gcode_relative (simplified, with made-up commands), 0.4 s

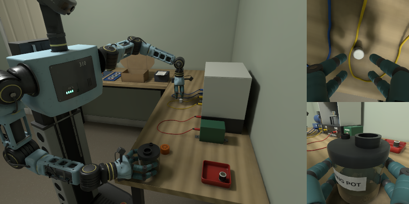R 439 10 840, 51 85 -14, 86 -51 0, 76, tips 18 -45 131, 19 47 131, -19 47 131, -19 -45 132. L 288 628 855, 0 0 -100, 51 -86 0, 40, tips 18 28 131, 19 -28 131, -19 -28 131, -19 28 131. Base. Camera 774 -462 1364, -49 77 -42, 85 52 -4

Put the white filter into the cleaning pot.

T1 G91 G1 X0.0 Y0.0 Z0.0 A0.0 B0.0 C0.0 S60.8
T1 M100 (index) 0.0 -1.0 -1.0
T1 M100 (middle) 0.0 -1.0 -1.0
T1 M100 (ring) 0.0 1.0 -1.0
T2 G91 G1 X-1.5 Y-2.4 Z-21.1 A-0.4 B0.5 C0.0 S4.7
T2 M100 (thumb) 0.0 -16.1 -2.9
T2 M100 (index) 0.0 20.8 -4.9
T2 M100 (middle) 0.0 20.4 -4.3
T2 M100 (ring) 0.0 -20.2 -4.9
